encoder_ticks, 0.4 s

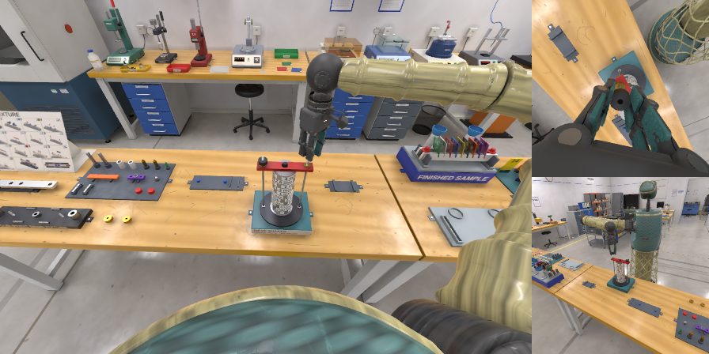R joints 120 64 69 123 -76 -89 -149, 593 -293 359, -1 0 -100, -43 90 0, 26. Torso joints 711. Base. Head -15 46. Camera 128 -22 781, 67 -18 -72, -26 -97 0
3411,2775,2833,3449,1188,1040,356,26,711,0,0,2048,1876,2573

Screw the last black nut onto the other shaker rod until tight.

3409,2775,2830,3449,1185,1044,357,15,711,0,0,2048,1876,2573
